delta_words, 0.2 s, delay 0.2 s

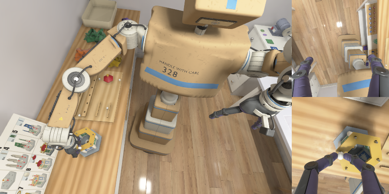R -297 826 138, 0 100 0, -11 0 99, 11, tips 0 -14 146, 0 14 146. L 347 439 169, 0 100 0, -97 0 23, 126, tips 0 75 146, 0 -74 147. Base. Camera 972, 7 86 50, 100 -8 0

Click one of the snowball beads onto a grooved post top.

R down 8 close 11t500505498i500493498 L right 0 B500500500
